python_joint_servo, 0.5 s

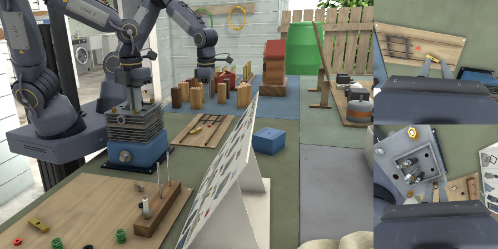R joints -16 19 14 115 -25 61 142, 354 -88 203, -1 0 -100, 99 -13 -1, 12. L joints 12 25 16 104 -32 57 -147, 446 243 154, 0 0 -100, 22 -98 0, 26. Torso joints 524. Base. Camera 926 -806 462, -45 82 -34, 88 47 -5
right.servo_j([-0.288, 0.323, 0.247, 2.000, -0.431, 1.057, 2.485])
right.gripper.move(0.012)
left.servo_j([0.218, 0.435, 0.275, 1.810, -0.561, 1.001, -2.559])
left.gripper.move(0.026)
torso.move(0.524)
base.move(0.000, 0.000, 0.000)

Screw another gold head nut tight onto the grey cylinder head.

right.servo_j([-0.350, 0.318, 0.174, 2.003, -0.413, 1.046, 2.863])
right.gripper.move(0.023)
